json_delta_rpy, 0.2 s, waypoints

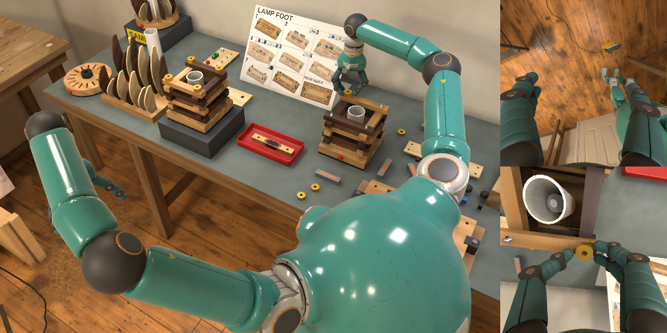R 557 -436 186, -1 -1 -100, 82 57 -1, 29, tips 0 -24 146, 12 23 146, -12 23 147. L 401 457 358, 0 -1 -100, 0 -100 1, 126, tips 0 75 145, 12 -74 147, -12 -74 147. Base. Camera -316 449 1112, 60 -34 -73, -53 -84 -5

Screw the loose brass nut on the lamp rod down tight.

{"right": {"position": {"x": -0.2, "y": -0.2, "z": 0.7}, "rotation": {"roll": 0.5, "pitch": 0.2, "yaw": 52.0}, "thumb": {"thumb_x": 0.0, "thumb_y": 0.8, "thumb_z": 0.0}, "index": {"index_x": 0.0, "index_y": -0.8, "index_z": 0.0}, "middle": {"middle_x": 0.0, "middle_y": -0.4, "middle_z": 0.0}}, "left": {"position": {"x": -0.3, "y": 0.3, "z": 0.2}, "rotation": {"roll": 0.3, "pitch": 0.1, "yaw": 0.0}}, "base": {"forward": 0.4, "left": 0.2, "turn_left": 0.0}}
